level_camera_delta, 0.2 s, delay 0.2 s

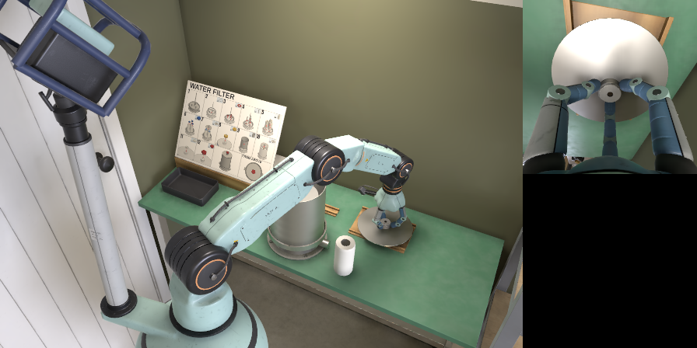R 355 1162 1076, 0 100 0, 80 0 61, 31, tips 0 -24 146, 21 13 147, -20 12 146. Base. Camera 1203, -3 65 76, 100 5 0

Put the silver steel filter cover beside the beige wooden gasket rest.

R499461500500500500563t500466500i531517499m469518500
